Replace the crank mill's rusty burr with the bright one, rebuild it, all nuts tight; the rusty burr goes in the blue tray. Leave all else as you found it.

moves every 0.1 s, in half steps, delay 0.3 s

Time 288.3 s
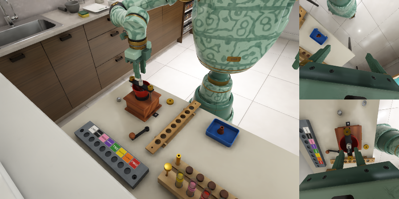C543 R483614403499600499554501584031e458572470 L627591373500600500599500488110e698539386

R584538522501480498500e512540471
R578560520500480497516e524568478
R566574516500480497500e535584491
R556584513501480498500e543592503
R543590510500480500500e554594519
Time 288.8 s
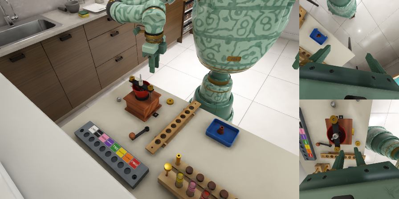C543 R502615407499600500541501591034e459575463 L627591373500600500599500488110e698539386

R532594507498480499500e562590538
R522596504498482499500e567580547
R512588504499484502500e561564545
R506574502499486502500e549544538
R502558501499488502500e536528528
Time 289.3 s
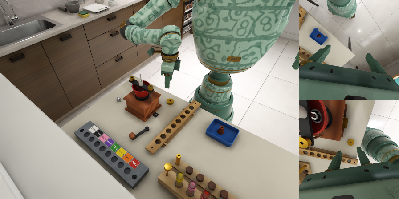C543 R514636410500600500524500597047e470595467 L627591373500600501599500488110e698539386

R500542500498492499500
R500524500498496499500
R499508502499498502500
hold
R500500500
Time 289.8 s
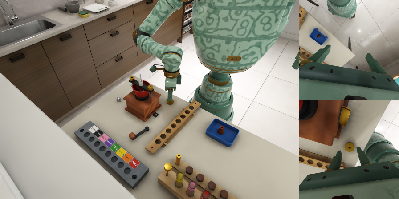C543 R517656410500600500511500599047e483606476 L627591373500600500599500488110e698539386

hold
R500508500
R503524500
R503534500
R502530501
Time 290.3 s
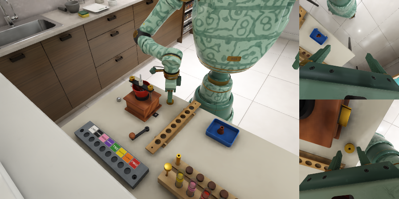C543 R516657410499600499511501599047e483607476 L627591373500600500599500488110e698539386

R499520502
R499510502
R500504500
hold
hold
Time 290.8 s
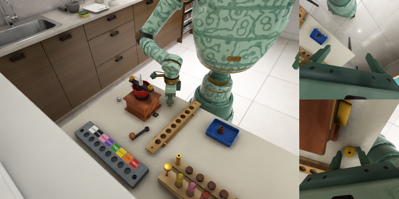C543 R517664410499600499510501599047e486608477 L627591373500600500599500488110e698539386

R500500500500500500460
R500500500500500500460
R500498500500500500460
R500498500500500500490
R500498500500500500490
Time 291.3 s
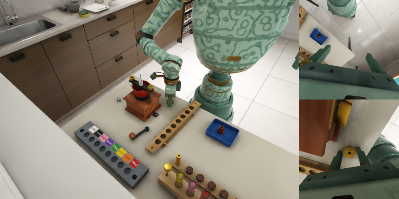C543 R517664410499600499511501599034e486608477 L627591373500600500599500488110e698539386

R499500502500500500490
hold
hold
R502498501
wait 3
R500478500500494500500
R500452500500484500500e482490491
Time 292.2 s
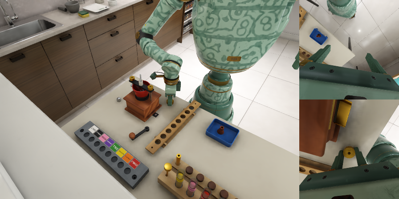C543 R517664410499600499511501599034e486608477 L627591373500600500599500488110e698539386

R498424499500456500500e463474479
R496404499500428500500e442456463
R490396500501414498500e433440456
R484394498503410500500e433430453
R474394495502410501500e439424458
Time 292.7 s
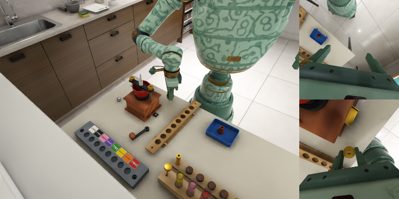C543 R516649410499600498479501598034e478603473 L627591373500600500599500488110e698539386

R463398492500410500500e448424473
R450404489500408500500e457428487
R438414485502410501500e467438497
R425428483502412501500e480456507
R416444478500414500500e485464516
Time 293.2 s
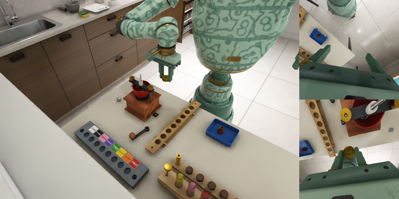C543 R507621408500600498413501549034e463583464 L627591373500600501599500488110e698539386

R420468479500424500500e491474515
R431488482500438500500e495484514
R451506488499456502500e500498510
R472514494499470502500
R488510499499484502500
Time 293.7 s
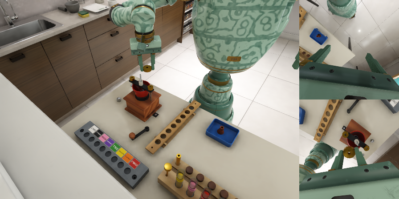C543 R488609403502600500401502483034e459575467 L627591373500600500599500488110e698539386

hold
R500500500
hold
hold
R500502500
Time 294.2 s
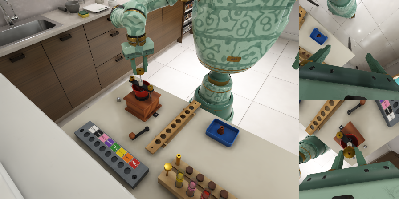C543 R483611402501600499406501465034e460577469 L627591373500600500599500488110e698539386

R500504500
R500512500
R500520500
R500524500
R500524500
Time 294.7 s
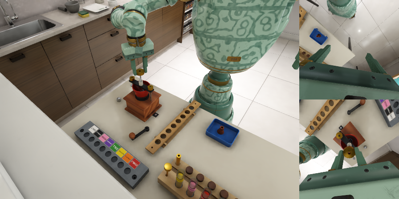C543 R483613402501600499406501465034e460578468 L627591373500600500599500488110e698539386

R499524502
R499524502
R500522500
R500518500
R500512500
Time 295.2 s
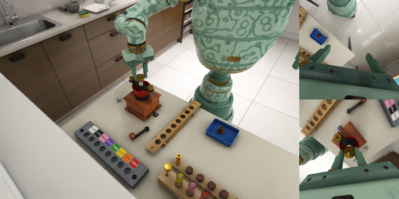C543 R483619402501600500406501465034e463584469 L627591373500600500599500488110e698539386

hold
hold
R500504500500546500500
R500504500500592500500
R501504498500610500500e482466504
R501504498500612500500
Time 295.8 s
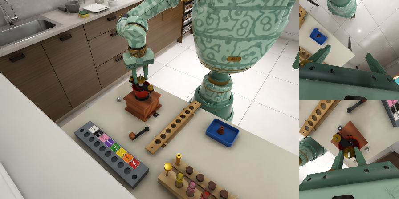C543 R483622402501600500406501465034e465587470 L627591373500600500599500488110e698539386

R503506500500612500500e486470502
R503506500500612497500
R504506498500612497500e489472501
R504506498500610497500
R504506498500614497500e491472495
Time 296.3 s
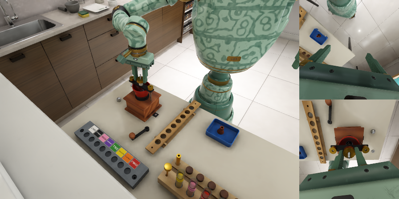C543 R482622402500600499417500556034e460577471 L627591373500600500599500488110e698539386

R505506496500614497500
R505506496500612497500e492476497
R505506496498612499500
R505506496498612499500e495478494
R506506495498610499500
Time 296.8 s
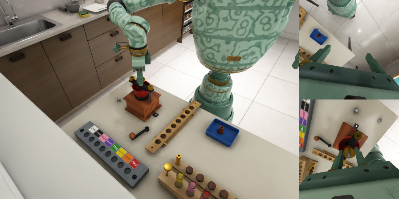C543 R482622402499600500507501600034e457567470 L627591373500600500599500488110e698539386

R506506495497612498500e496480495
R506506495497614498500e497484498
R506506495498612499500e497488498
R506506495498612499500e498490496
R505506496498612499500e498492499
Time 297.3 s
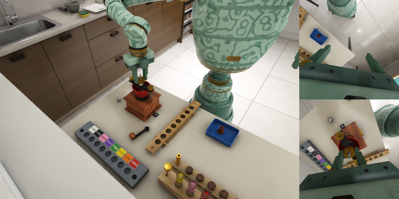C543 R482622403498600501590501544035e455559468 L627590373500600500599500488110e698539386

R504506495498610499500
R504506495498612499500
R504506495498612499500
R504506495498612499500
R504506495498606499500
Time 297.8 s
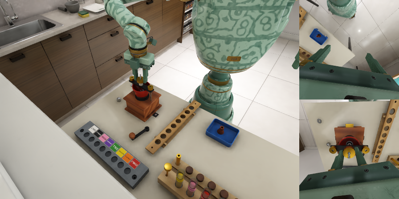C543 R482622403499600502583502445035e454555467 L627591373500600500599500488110e698539386

R504506495498568499500
hold
hold
hold
R504506498498502499513
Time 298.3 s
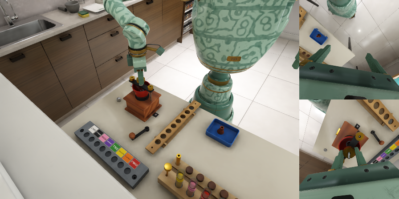C543 R482622402500600502509502400035e454552466 L627591373500600500599500488110e698539386

hold
hold
R501502498
R500498500499476502500
R500498500499436502500
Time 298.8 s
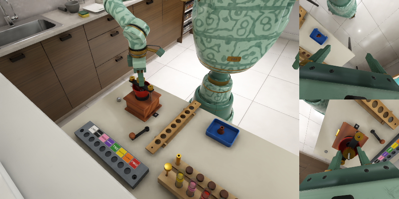C543 R483623402501600501506501400048e454552466 L627591372500600501599500488110e698539386

R500498500500408500500
R500498500500400500500e502512501
R500498500500398500500
R500500503500396500500
R499498502500396500500e501510506
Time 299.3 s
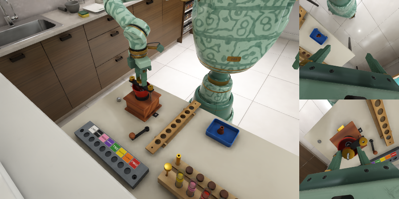C543 R483623402500600501561501421048e454554467 L627591372500600500599500488110e698539386

R500498500500398500500
R500500500500398500500
R500498500500398500500
R500498503500400500500e504518505
R499498502499398502500
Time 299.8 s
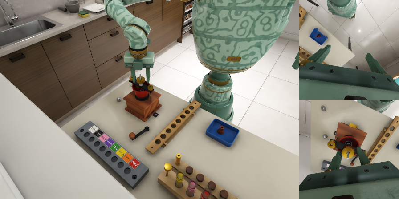C543 R483623402500600500600500497048e454557467 L627591373500600500599500488110e698539386

R500500500499398502500e505526506
R500498500500398500500
R499498502500398500500e508530506
R499498502499398502500
R500500500499398502500e509534505
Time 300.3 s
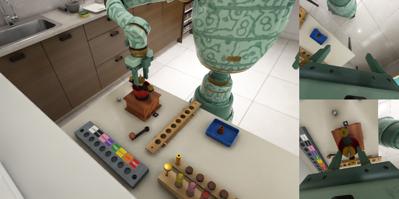C543 R483623402499600500560501580048e455562469 L627591373500600500599500488110e698539386

R500498500502398501500
R499498502502398501500e510532503
R499498502500398500500
R499500502500398500500
R500498500499398502500e513534503
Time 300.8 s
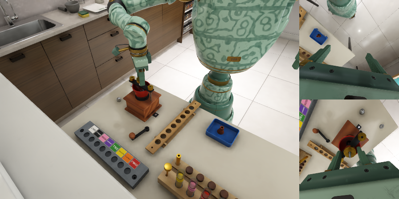C543 R483622402500600500468500595048e457569470 L627591373500600500599500488110e698539386

R500498500499398502500
R499498502500398500500e516534499
R499498502500398500500
R500500503500398500500
R502500501500420500460e512526497
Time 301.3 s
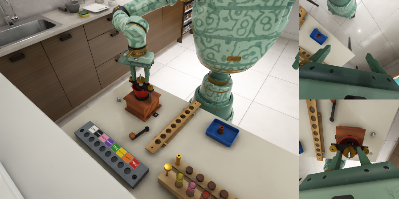C543 R483622402501600499402501518048e462580471 L627591373500600500599500488110e698538386

R500500500500462500460
R498500499500492500465
hold
R498500499500526500500
R498500499500570500500e488478503
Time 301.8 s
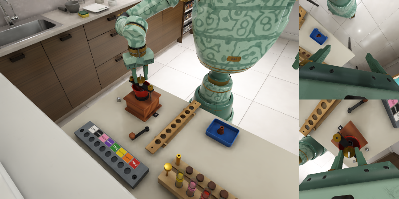C543 R483622402502600500407501463035e464585470 L627591373500600500599500488110e698539386

R500502500500600500500
R500502500500612500500e485468503
R500504500500612500500
R501504498500612500500e486468502
R501506498501612498500
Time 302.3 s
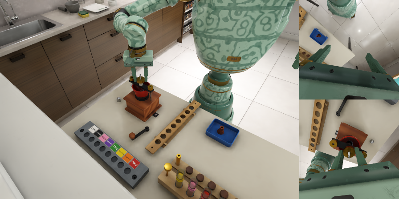C543 R483622402501600499404501527035e461579471 L627591373500600500599500488110e698539386

R501506498501612498500e488470499
R501506498501612498500
R502506497501612498500e490472497
R502506497500612497500
R504506498498614499500e494474495
